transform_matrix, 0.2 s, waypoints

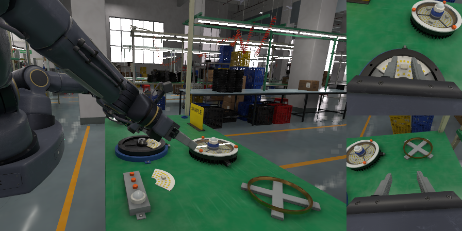R 530 -281 189, 81 -2 -59, -3 -100 0, 58. L 545 124 78, 79 -5 -61, -7 -100 0, 32. Base. Camera 285 -759 385, 38 90 -22, 92 -38 3
right matrix: 0.589 -0.030 0.808 0.530 -0.021 -1.000 -0.022 -0.281 0.808 -0.004 -0.589 0.189; gripper: 0.058
left matrix: 0.611 -0.066 0.789 0.545 -0.040 -0.998 -0.053 0.124 0.791 0.000 -0.612 0.078; gripper: 0.032
base: 0.000 0.000 0.000

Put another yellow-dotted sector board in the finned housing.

right matrix: 0.569 -0.295 0.768 0.551 -0.183 -0.955 -0.232 -0.269 0.802 -0.009 -0.598 0.164; gripper: 0.053
left matrix: 0.608 -0.079 0.790 0.539 -0.048 -0.997 -0.062 0.146 0.792 0.000 -0.610 0.120; gripper: 0.035
